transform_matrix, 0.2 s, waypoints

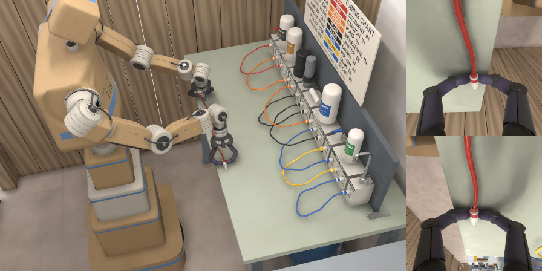R 487 -227 -1, 0 -34 -94, 100 -1 0, 12, tips 0 -15 130, 0 14 130. L 473 214 0, -1 41 -91, -100 -2 0, 12, tips 0 15 130, 0 -14 130. Base. Camera 271 -1324 1428, 8 66 -74, 98 -20 -7
right matrix: 0.011 1.000 0.000 0.487 0.942 -0.011 -0.337 -0.227 -0.337 0.004 -0.942 -0.001; gripper: 0.012; thumb: 0.000 -0.015 0.130; index: 0.000 0.014 0.130
left matrix: 0.017 -1.000 -0.009 0.473 -0.914 -0.020 0.405 0.214 -0.405 0.002 -0.914 0.000; gripper: 0.012; thumb: 0.000 0.015 0.130; index: 0.000 -0.014 0.130
base: 0.000 0.000 0.000

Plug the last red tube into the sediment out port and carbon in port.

right matrix: 0.011 1.000 -0.002 0.486 0.941 -0.011 -0.338 -0.227 -0.338 0.002 -0.941 -0.002; gripper: 0.000; thumb: 0.000 -0.012 0.128; index: 0.000 0.007 0.126
left matrix: 0.017 -1.000 -0.011 0.473 -0.913 -0.020 0.407 0.214 -0.407 0.003 -0.914 -0.003; gripper: 0.000; thumb: 0.000 0.012 0.127; index: 0.000 -0.006 0.126
